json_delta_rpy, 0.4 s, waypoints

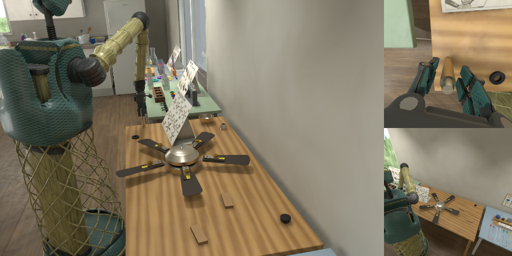R 667 -73 878, 0 1 -100, -93 -37 0, 48. Base. Camera -1207 -1509 1708, 81 44 -39, 46 -89 -4

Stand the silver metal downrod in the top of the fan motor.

{"arm": {"position": {"x": 0.3, "y": -0.5, "z": -4.9}, "rotation": {"roll": -0.4, "pitch": -0.7, "yaw": -0.1}}, "base": {"forward": 0.6, "left": 0.0, "turn_left": 0.1}}
